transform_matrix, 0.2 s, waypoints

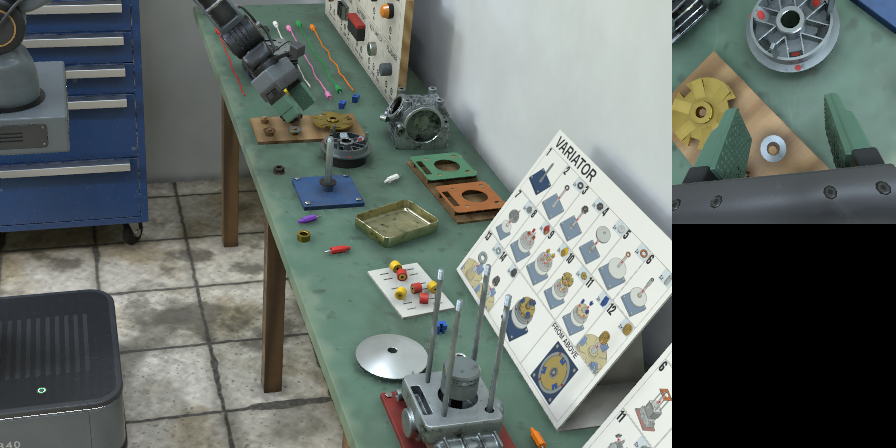R 654 -79 83, 57 -45 -69, -62 -79 0, 64. Base. Camera 205 -2001 946, 24 83 -50, 97 -24 6
matrix: 0.544 -0.616 0.570 0.654 -0.423 -0.788 -0.448 -0.079 0.725 0.003 -0.689 0.083; gripper: 0.064
base: 0.000 0.000 0.000

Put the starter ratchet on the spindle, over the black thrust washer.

matrix: 0.555 -0.595 0.582 0.660 -0.408 -0.804 -0.432 -0.028 0.725 0.003 -0.689 0.081
